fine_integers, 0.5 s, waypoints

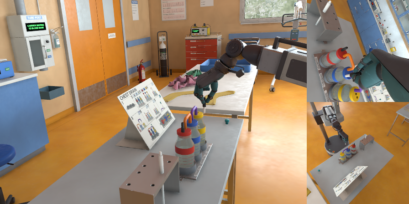R 673 -31 1044, 18 -22 -96, 75 66 -1, 3, tips 16 41 121, 21 58 121, 4 58 121, -8 32 79, -18 32 70. Base. Camera 228 927 1374, 57 -77 -30, -82 -58 -6
67258,-3060,104417,11788,26237,-1912,253,1597,4058,12149,2100,5823,12137,423,5799,12112,-836,3176,7865,-1794,3238,7034,0,0,0

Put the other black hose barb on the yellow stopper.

72960,-13419,102412,14433,24915,-2459,0,1483,4848,11851,2118,5505,12043,479,5341,11933,-834,3156,7821,-1826,3195,7019,0,-1,-1
